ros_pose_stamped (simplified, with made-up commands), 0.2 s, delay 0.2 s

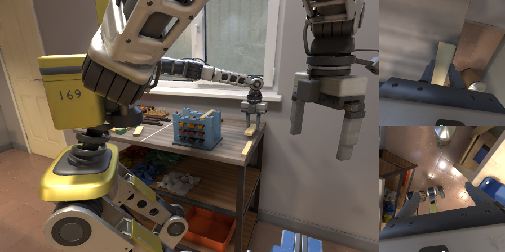R 398 -284 231, 0 0 -100, 0 -100 0, 110. L 586 309 38, 0 0 -100, 74 -67 0, 33. Base. Camera 86 -614 402, 19 93 -33, 98 -21 -4
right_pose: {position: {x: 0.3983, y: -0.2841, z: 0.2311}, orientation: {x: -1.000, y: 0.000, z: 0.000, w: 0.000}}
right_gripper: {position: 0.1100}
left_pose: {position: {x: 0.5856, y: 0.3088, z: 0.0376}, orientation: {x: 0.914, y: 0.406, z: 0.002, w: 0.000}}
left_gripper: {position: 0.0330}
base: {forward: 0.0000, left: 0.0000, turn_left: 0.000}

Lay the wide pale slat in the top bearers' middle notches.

right_pose: {position: {x: 0.3980, y: -0.2841, z: 0.2313}, orientation: {x: -1.000, y: 0.000, z: 0.000, w: 0.000}}
left_pose: {position: {x: 0.5469, y: 0.3087, z: 0.1200}, orientation: {x: 0.912, y: 0.410, z: 0.001, w: 0.000}}
left_gripper: {position: 0.0004}
base: {forward: -0.0003, left: 0.0000, turn_left: 0.000}
